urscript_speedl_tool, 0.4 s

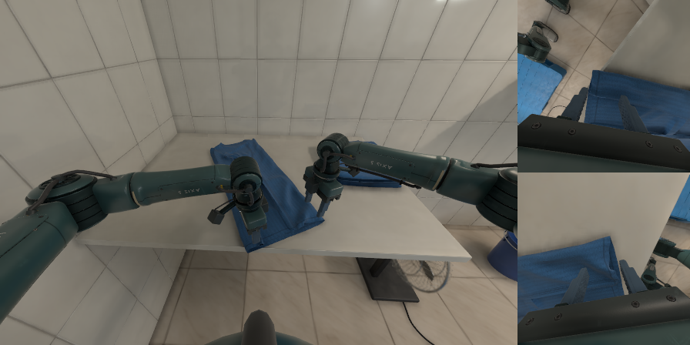R 175 427 409, -4 100 2, 38 4 -92, 55. L -19 435 326, 4 99 11, -37 -8 93, 55. Base. Head 0 36. Camera 1301, 0 59 81, 100 0 0

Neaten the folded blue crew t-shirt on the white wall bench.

speedl(in_tool([-0.010, 0.014, 0.069, 0.00, -0.02, 0.00]), a=5) # right
rq_move(128) # right
speedl(in_tool([0.003, -0.015, 0.057, -0.06, 0.02, 0.01]), a=5) # left
rq_move(128) # left
set_base([0.000, 0.000, 0.000])
set_head([0.00, 0.00])
